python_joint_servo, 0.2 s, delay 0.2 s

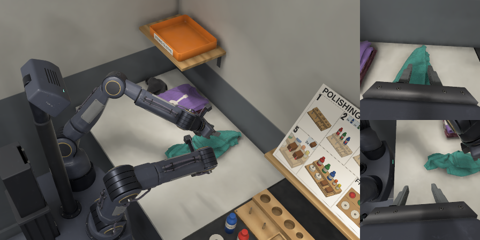R joints 8 4 2 101 15 78 -100, 385 -197 200, 0 57 -82, 100 0 0, 60. L joints -26 51 10 76 -77 43 75, 656 -52 118, 73 -2 -69, -4 -100 -1, 40. Torso joints 401. Base. Camera -161 -943 1404, 40 57 -72, 83 -55 3
right.servo_j([0.146, 0.066, 0.042, 1.754, 0.260, 1.355, -1.738])
right.gripper.move(0.060)
left.servo_j([-0.462, 0.893, 0.179, 1.324, -1.339, 0.751, 1.311])
left.gripper.move(0.040)
torso.move(0.401)
base.move(0.000, 0.000, 0.000)

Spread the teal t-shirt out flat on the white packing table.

right.servo_j([0.138, 0.063, 0.046, 1.757, 0.243, 1.346, -1.725])
left.servo_j([-0.338, 0.744, 0.332, 1.423, -1.122, 0.823, 0.862])
